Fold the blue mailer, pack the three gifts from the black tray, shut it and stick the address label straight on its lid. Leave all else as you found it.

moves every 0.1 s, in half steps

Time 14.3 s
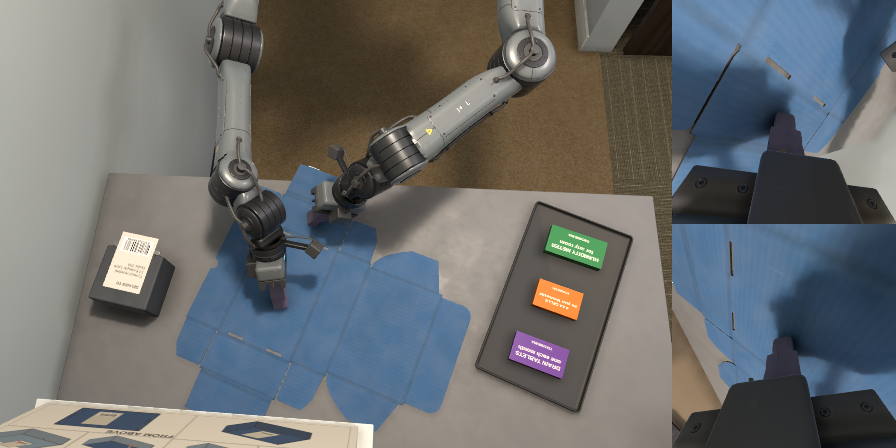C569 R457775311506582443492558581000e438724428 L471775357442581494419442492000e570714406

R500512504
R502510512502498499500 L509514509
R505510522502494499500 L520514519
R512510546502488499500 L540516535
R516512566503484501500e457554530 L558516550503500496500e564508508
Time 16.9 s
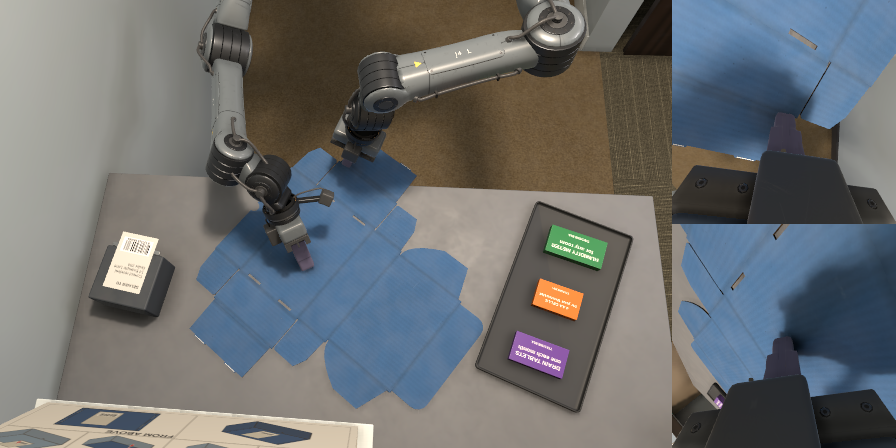C569 R470774331524582448465557574000e429738437 L491772389477597502411478539000e574693404

L474506553490550462500e371408519
L487516530495530475500e417442519
L501526506e466476509
L508522498500502500500e497494502
L507512496
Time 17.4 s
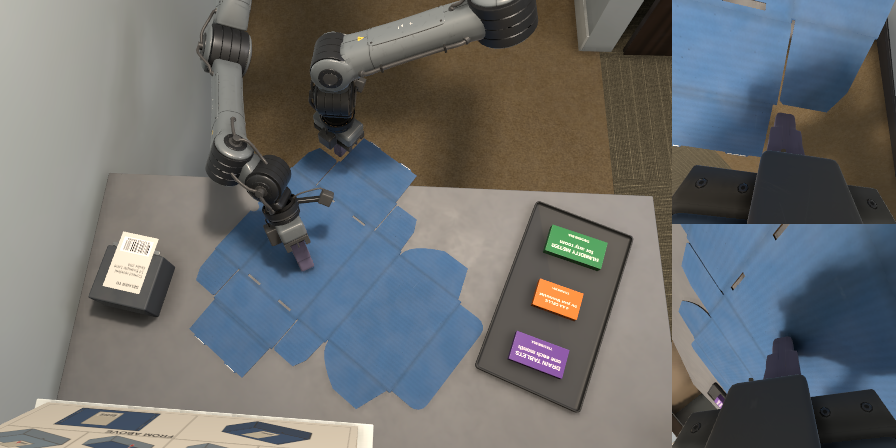C569 R469774331524582448465558574000e429738437 L487776397500600500424500564000e555680407

R500508504 L513504495500502500500
R502508508500498500500 L524500494500506500500
R503510514501492502500 L535500497500512500500
R504510520503488501500 L547500499500518500500
R505510525503486501500 L560502497500524500500
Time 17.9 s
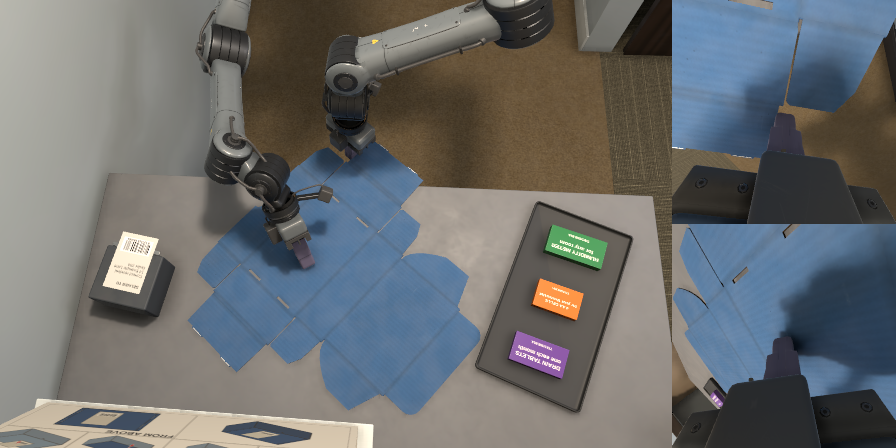C569 R470774333527581449462558572000e429739437 L494777396500600500430500571000e562679406

R505510529503484501500 L567502493500530500500
R508510527503482501500 L572500485500532500500e559480504
R511510524503480501500 L576500476499534498500e560484506
R512510521501480502500 L576498467499534498500e562496505
R514510517501480502500 L574498461502534499500
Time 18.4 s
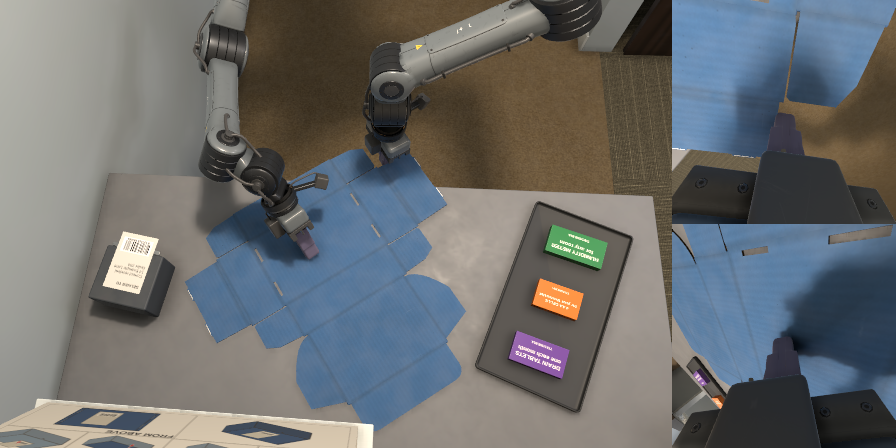C569 R472774338535581453451558565000e427740438 L514776390500600499455500589000e579676407

R516510512503482501500 L569498455502532499500
R516510507503482501500 L565498448500530500500
R515510503503484501500 L557498446500528500500
R516510500503484501500 L553500443499528498500
R517510497501484502500 L550502438499530498500
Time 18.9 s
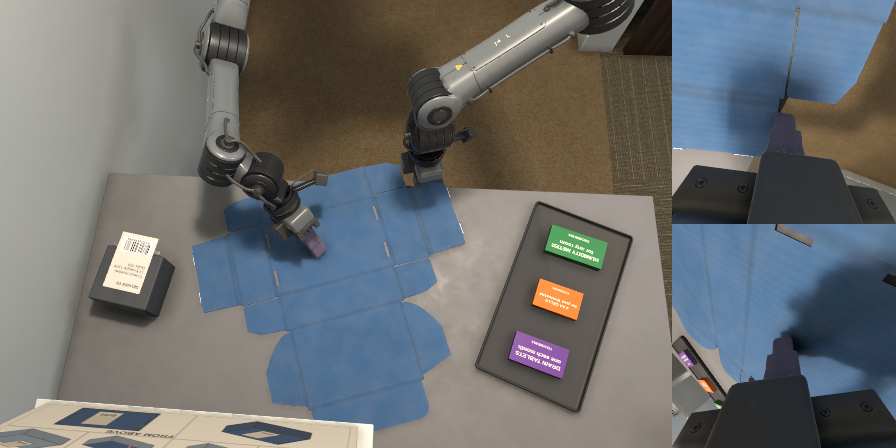C569 R476774338542581460442558557000e429736435 L530776376500600501482499598000e589675409

R519510497501484502500 L548500430499530498500e499492503
R518510495503484501500 L548500421498532501500e495502498
R518510492503484501500 L543500417498534501500e486518492
R518510495503484501500 L539502414499534498500e475526489
R515510494501484502500 L532502414499534498500e458526487
